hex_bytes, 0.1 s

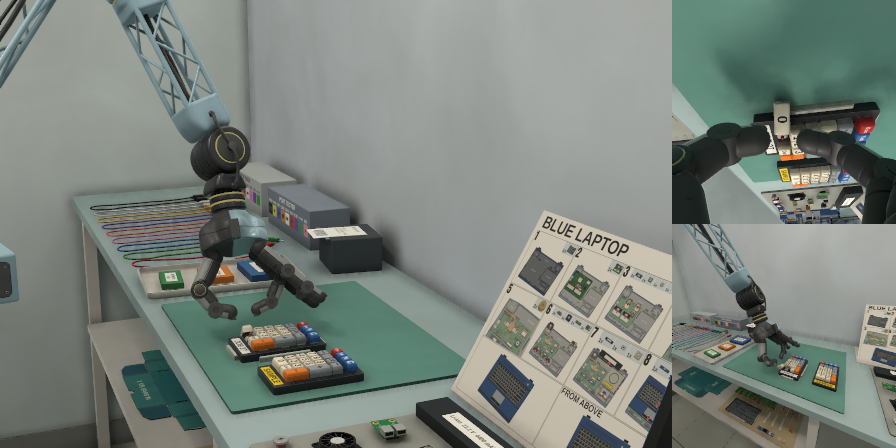R -153 513 1478, 16 90 -40, 97 -8 22, 22, tips 0 -24 158, 30 122 160, 0 21 160, -30 123 159. Camera 561, 0 24 97, 100 1 0

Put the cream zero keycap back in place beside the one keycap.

8147FE8107E57477F9DB2800800800800800800800800800800800800
